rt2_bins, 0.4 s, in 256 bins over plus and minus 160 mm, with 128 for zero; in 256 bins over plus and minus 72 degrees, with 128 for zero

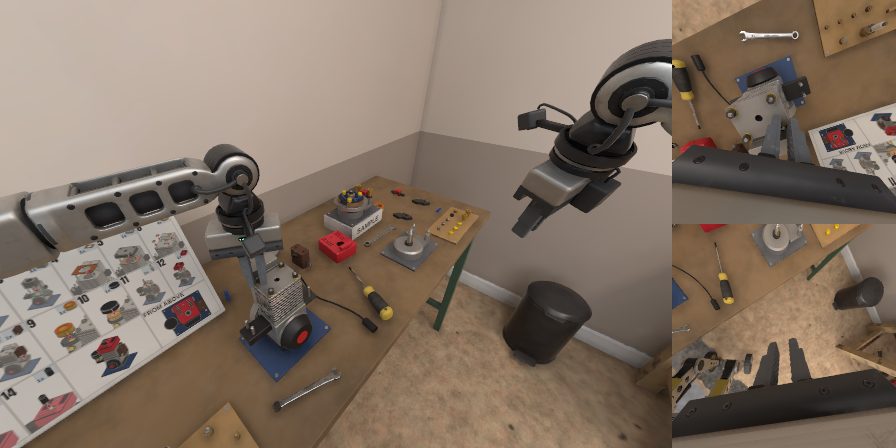R 409 -362 317, 28 -11 -95, 32 -93 20, 15. L 483 78 197, -1 0 -100, -9 100 0, 10. Base. Camera 127 -14 540, 82 -13 -55, -16 -99 0

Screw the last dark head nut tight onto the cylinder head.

0 128 128 128 128 128 128 220 128 130 128 127 128 86 254 128 128 128
